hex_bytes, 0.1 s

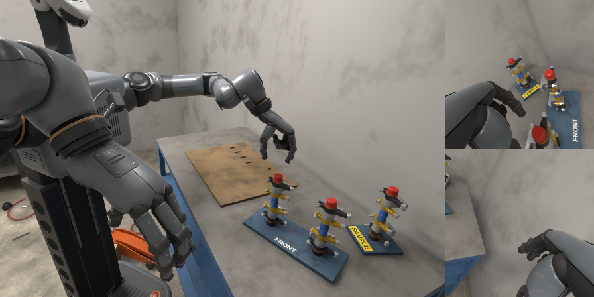R -96 255 248, 0 100 0, 90 0 -44, 96, tips 17 -13 122, 29 106 123, 6 107 125, -18 107 121. L 167 329 629, -4 99 -14, -100 -3 8, 31, tips 17 -14 123, 26 -79 125, 6 -44 75, -13 -40 66. Base. Camera 586, 1 44 90, 100 -3 0

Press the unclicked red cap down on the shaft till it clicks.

80080080080080080000080080080080080080080080080080080080076B8BE783800800800ABA800800800800800800800800800800800800800800800
